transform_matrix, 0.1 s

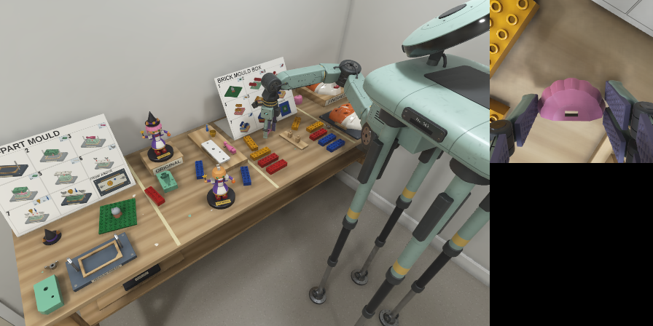R 603 274 52, 0 0 -100, 67 -74 0, 60. Base. Camera -371 783 840, 69 -27 -67, -37 -93 -1
matrix: 0.742 0.671 0.001 0.603 0.671 -0.742 -0.004 0.274 -0.002 0.004 -1.000 0.052; gripper: 0.060
base: 0.000 0.000 0.000

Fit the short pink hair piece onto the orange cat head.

matrix: 0.634 0.773 0.002 0.581 0.773 -0.634 -0.004 0.300 -0.002 0.004 -1.000 0.092; gripper: 0.054
